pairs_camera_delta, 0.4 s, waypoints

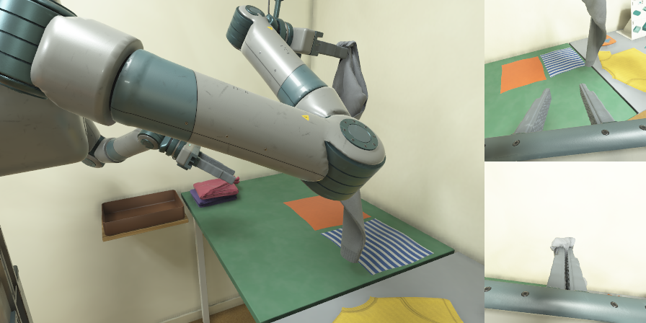R 234 -260 778, 87 1 50, 46 36 -81, 4. L -36 44 991, 86 47 17, 6 24 -97, 58. Base. Camera 1414, -3 -94 -33

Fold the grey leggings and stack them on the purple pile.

R: position x=-46 y=+2 z=+68 rotation rx=-0.4 ry=+0.5 rz=-0.4 grip=-4 | L: position x=-3 y=-43 z=+16 rotation rx=+4.9 ry=-4.1 rz=-10.6 | base forward=+0 left=+0 turn_left=+0.0
